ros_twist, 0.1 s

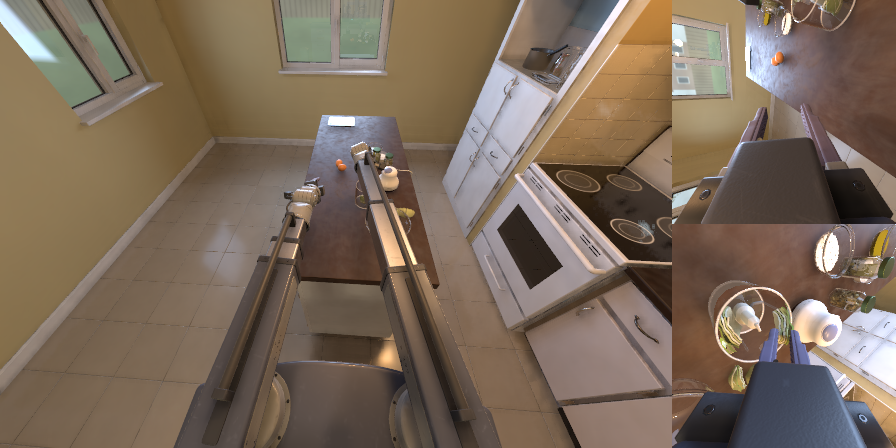R 955 -101 151, 47 -27 -84, 73 -42 55, 15. L 758 121 239, 88 -6 -47, -47 -20 -86, 45. Camera 40 5 811, 67 4 -74, 7 -100 0

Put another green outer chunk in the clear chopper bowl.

right_twist: {linear: {x: 0.020, y: -0.014, z: -0.060}, angular: {x: 0.28, y: 0.49, z: 0.01}}
right_gripper: {position: 0.008}
left_twist: {linear: {x: 0.000, y: 0.000, z: 0.000}, angular: {x: 0.00, y: 0.00, z: 0.00}}
left_gripper: {position: 0.045}
